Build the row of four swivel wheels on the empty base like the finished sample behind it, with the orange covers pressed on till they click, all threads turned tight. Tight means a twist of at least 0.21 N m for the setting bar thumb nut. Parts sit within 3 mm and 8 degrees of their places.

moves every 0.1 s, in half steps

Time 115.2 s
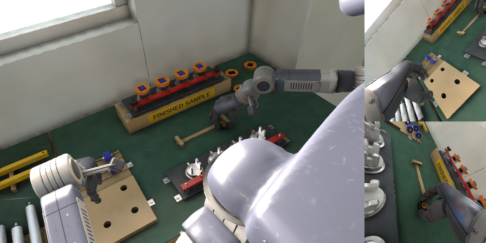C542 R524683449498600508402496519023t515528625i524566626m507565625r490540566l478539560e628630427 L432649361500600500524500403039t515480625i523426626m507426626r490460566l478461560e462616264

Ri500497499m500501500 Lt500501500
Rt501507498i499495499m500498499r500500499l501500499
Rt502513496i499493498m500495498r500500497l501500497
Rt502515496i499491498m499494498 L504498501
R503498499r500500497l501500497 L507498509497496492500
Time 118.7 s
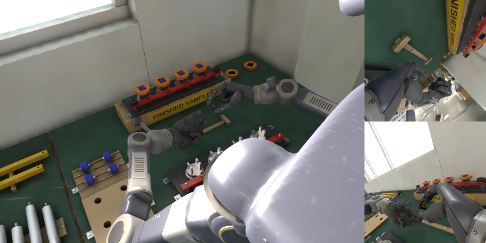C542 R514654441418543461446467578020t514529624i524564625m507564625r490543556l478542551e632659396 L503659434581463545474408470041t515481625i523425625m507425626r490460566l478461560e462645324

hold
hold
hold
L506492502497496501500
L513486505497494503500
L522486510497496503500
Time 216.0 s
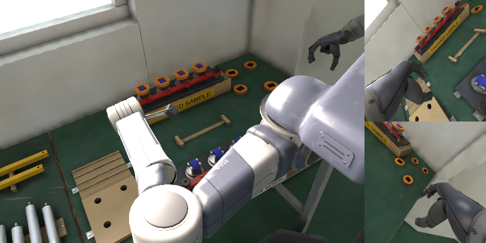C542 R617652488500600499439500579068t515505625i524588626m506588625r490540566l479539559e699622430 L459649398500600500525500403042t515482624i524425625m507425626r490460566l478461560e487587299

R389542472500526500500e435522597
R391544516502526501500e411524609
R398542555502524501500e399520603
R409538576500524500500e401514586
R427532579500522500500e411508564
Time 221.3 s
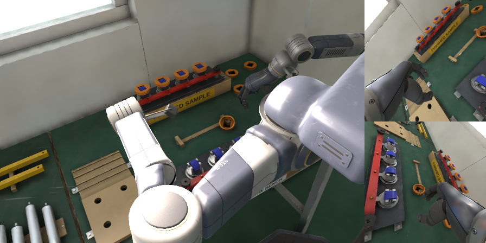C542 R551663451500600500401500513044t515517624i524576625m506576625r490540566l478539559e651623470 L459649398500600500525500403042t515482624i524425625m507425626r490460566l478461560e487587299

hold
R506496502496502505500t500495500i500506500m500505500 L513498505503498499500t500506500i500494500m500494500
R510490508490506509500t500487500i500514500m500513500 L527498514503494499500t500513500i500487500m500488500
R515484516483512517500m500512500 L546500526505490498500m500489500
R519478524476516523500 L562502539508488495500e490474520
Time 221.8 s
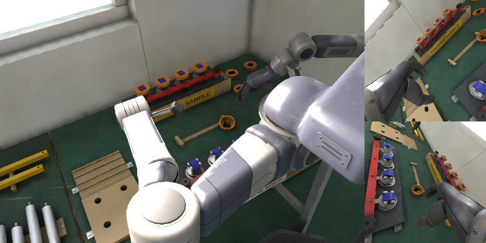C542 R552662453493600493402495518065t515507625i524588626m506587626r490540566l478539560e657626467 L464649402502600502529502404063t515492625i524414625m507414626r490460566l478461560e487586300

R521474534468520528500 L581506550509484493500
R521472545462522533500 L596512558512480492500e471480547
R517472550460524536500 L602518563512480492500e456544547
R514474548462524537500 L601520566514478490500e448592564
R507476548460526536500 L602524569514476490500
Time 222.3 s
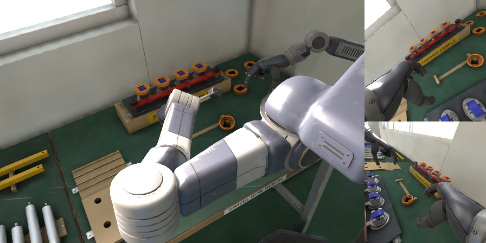C542 R555654463460585466413476543070t515504624i524590625m506589625r490540566l478539560e671639452 L489653418508599513545509411067t515494624i524412625m507412626r490460566l478461560e478591312

R503478548458528537500e502556443 L608530571514476490500
R498484544458526537500e490554447 L606534570514476490500
R494488538460524536500e481554450 L598536568514476492500
R490490526464522533500e475550454 L583536557513478494500
R489494517470520527500 L570534546511482494500
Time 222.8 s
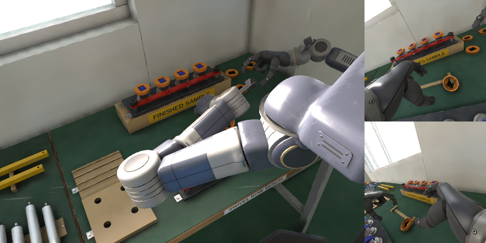C542 R553648474427549453436473572070t515504624i524590625m506589625r490540566l478539560e669654438 L516663438511595528564514424067t515494624i524412625m507412626r490460566l478461560e472621347

R490498509478514519500 L553530535508488495500
R491498501486510514500 L538526525506492496500
R494498498493506508500 L524518516
R499500497 L514510508502498501500
L507504505
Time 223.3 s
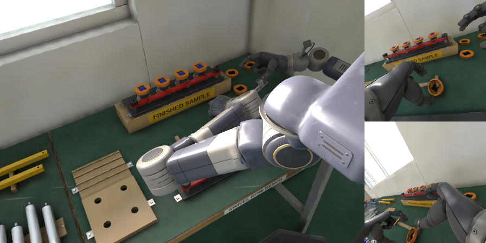C542 R550648476418534454445476580070t515504624i524590625m506589625r490540566l478539560e665660431 L526669445512594533569516430067t515494624i524412625m507412626r490460566l478461560e477632360

L502502501
hold
L499500497
hold
R501498498
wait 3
R500498496
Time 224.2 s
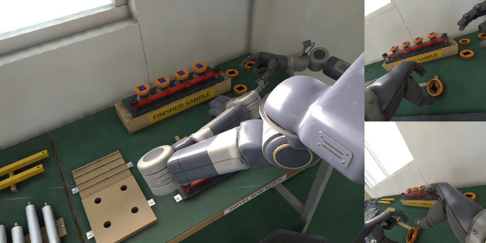C542 R550648476418534454445476580070t515504624i524590625m506589625r490540566l478539560e665659432 L526669445512594533569516430067t515494624i524412625m507412626r490460566l478461560e477632360

hold
hold
R501500498 L505516504500496500500
L506532511500492500500
L508540514e513516516
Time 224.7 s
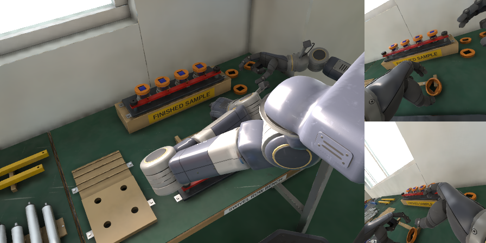C542 R550648476418534454445475580070t515504624i524590625m506589625r490540566l478539560e665660432 L526673446511594533571516432067t515494624i524412625m507412626r490460566l478461560e479635361

L506538513e509510510
L505532510e508510507
L503524508
L503516503
R501498498 L502508501
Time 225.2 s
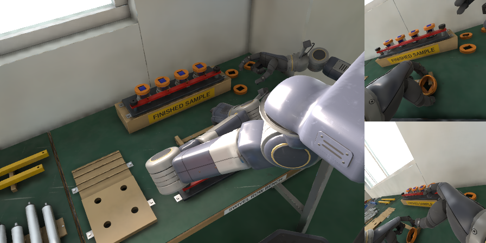C542 R550648476418534454445476580070t515504624i524590625m506589625r490540566l478539560e665659431 L527681449511594533572516432067t515494624i524412625m507412626r490460566l478461560e481637363

hold
hold
hold
Lt500491500i500509500m500508500
Lt500497500i500502500m500501500
L498500499t501490500i499504500m500504499r500499499l501500498
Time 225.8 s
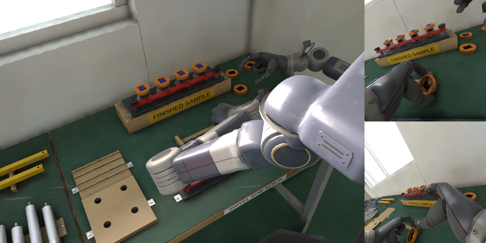C542 R550648476418534454445476580070t515504624i524590625m506589625r490540566l478539560e665659432 L527682450511594533572516432058t515489624i524416625m507416626r490460566l478461560e481638363

Lt500496500i500505500m500505500r500500501l501500500
Lt500496500i500505500m500505500r500500501
Lt500499500i500501500m499500500
Lt501491499i499503500m500503499r500500499l500500499
L501498496t501483497i499507499m500507498r500500497l500500497
L501496496t501479496i499510499m500509498
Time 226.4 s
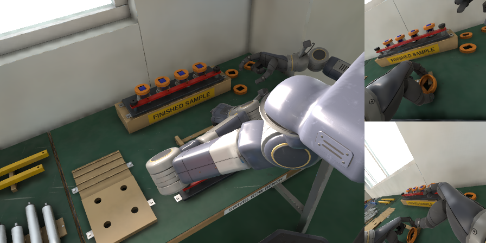C542 R550648476418534454445476580070t515504624i524590625m506589625r490540566l478539560e665659432 L527682450511594533572516432052t515485624i523419625m506419625r490460565l479461559e481638363

L500492496t501481497r500500497l501500497
L498484493t501480497i499512499m500511498r500500497
L499480491r500500497l501500498
L498480493501500498500r500500497l500500498
L498482495500500494500
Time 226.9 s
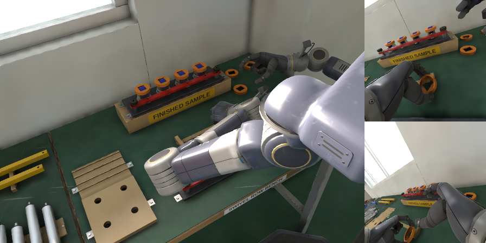C542 R550648476418534454445476580070t515504624i524590625m506589625r490540566l478539560e665659432 L527678448511593534572516432050t515485624i524420625m506420625r490460560l479461555e480637362

L497478497498496478500r500499497l500500498e491492479
L496470499496494460500e488492465
L496464505494492438500e491496451
L497460514492488420500r499499498l500499499e497504452
L503458527493486407500e508516462
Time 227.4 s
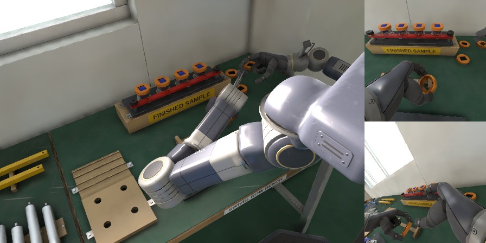C542 R550648476418534454445475580070t515504624i524590625m506589625r490540566l478539560e665660432 L527669450549581532575478438050t515485624i524420625m506420625r490459557l479460552e478636352

L510460536492486398500
L513464544489486393500t502479496r500498499l500499499
L521468546490484391500
L526472544492484398500
L528478539493486407500e553558518
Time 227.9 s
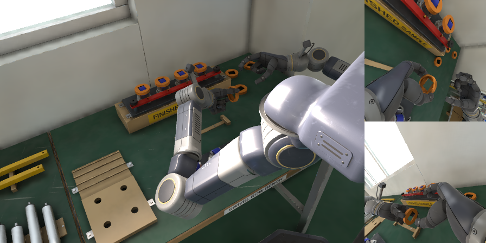C542 R550648476418534454445476580070t515504624i524590625m506589625r490540566l478539560e665659432 L532657462591509540529418450050t515485624i524420625m506420625r490457556l478459551e488649351

L529484530494490421500e549546517
L525488525496492438500
L518490515495494462500
L512494507497498480500
hold
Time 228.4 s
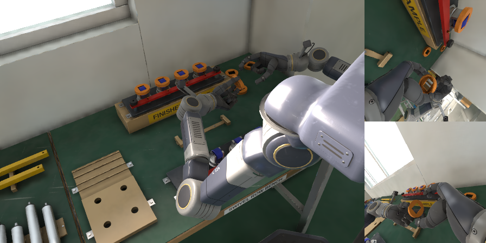C542 R550648476418534454445476580070t515504624i524590625m506589625r490540566l478539560e665659431 L537653469582466546489411455050t515485624i524420625m506420625r490457556l478459551e498657355

L503498499
hold
hold
R492502493
R483508489503502499500
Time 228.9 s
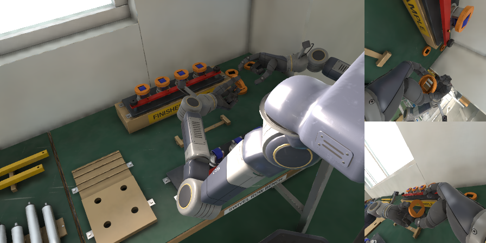C542 R549648475418534455445475580070t515504624i524590625m506589625r490540566l478539560e665660432 L538653469582466546488412455050t515485624i524420625m506420625r490457556l478459551e498658355

R474512484
R469512482
R470512482e489500511
R476510484
R485506488
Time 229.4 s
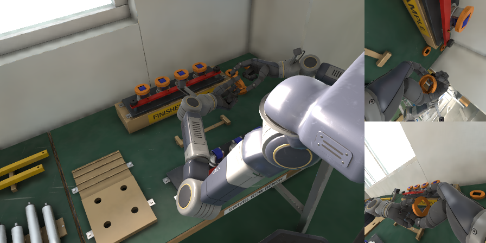C542 R542652471418535455446475580070t515504624i524590625m506589625r490540566l478539560e662660433 L537653469582466546488412455050t515485624i524420625m506420625r490457556l478459551e498658355

R492502493t500504500i500496500m500496500
R497500497t500512500i500488500m500488500
Rt500512500m500488500
Rt500502500i500499500m500499500
Rt501508500i499498500m500498499r500500498l501500498
Rt501516498i499494499m500494498r500500497
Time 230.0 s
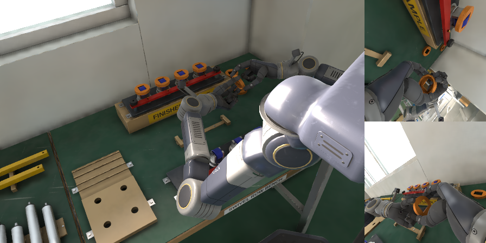C542 R541652471418535455446475580053t515513625i524582626m506581625r490540565l479539559e661661433 L537653469582466546488412455050t515485624i524420626m506420625r490457556l478459551e498658355

Rt501520497i499491499m500491498l501500497
R501498498t501518497r500500497
Rt501520497i499488499m500488498r500500497l501500497
Rr500500497
Rm500489498r500500497l500500498
Rr500500497l500500498
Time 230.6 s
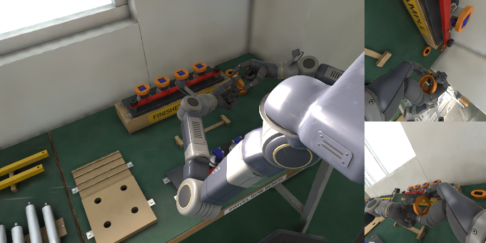C542 R541652471418535455446475580051t515514625i524580625m506580625r491540560l479539555e661661433 L538653469582466546488412455050t515485624i524420626m506420625r490457556l478459551e498658355

hold
Rt502521496r499501498l500501498 Lt501484498i499508499m500508499
Lt500495500i500503500m500503500
L501498498500498500500t500501500i500499500m500499500
Rr500501499l500501499 Lt500502500i500498500m500498500
Lt500503500i500497500m500497500
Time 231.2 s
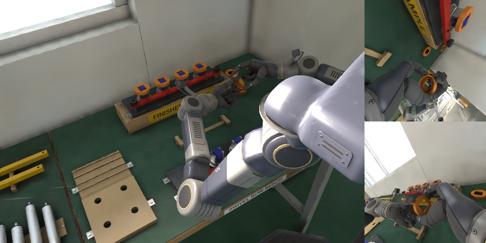C542 R541652471418535455446475580051t515514624i524580625m506580625r490541557l479540552e661661433 L538653469582466547489411455054t515487625i524418626m506418625r490457556l478459551e498658355

Lt500504500i500496500m500496500
Rr500502499l500501499 Lt500506500i500495500m500495500r500502504l500501501
L500500496r500501504l501502505
L496502494r500502507l500501504
L488502491l500501503
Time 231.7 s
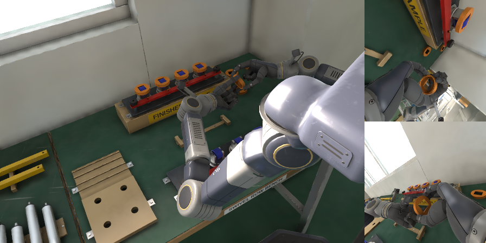C542 R541652471418535455446475580051t515514624i524580625m506580625r490543556l478542551e661661433 L537653469582466547489412455066t515493625i524413626m506413625r490459561l478460555e498658354

L478500485502502501500r500500503l500500502
L461500474502504505500r500500502
R501498496501500498500 L443500463504506512500r500500502l501500502
R504498491502500494500 L423496449507512526500r500500502e464472478
R506496485507500488500 L408490437510520540500l500500502e447454476
